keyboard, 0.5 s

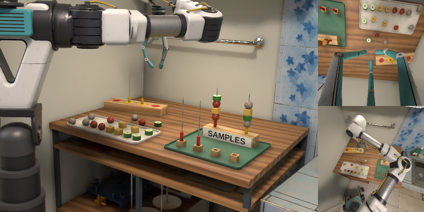R 0 243 1569, 0 100 1, -52 -1 86, 31, tips 0 -22 199, 19 11 199, -19 11 200. Base. Camera 501, 1 26 97, 100 -2 0

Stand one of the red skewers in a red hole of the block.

> d40 f5 s112 e4 x1
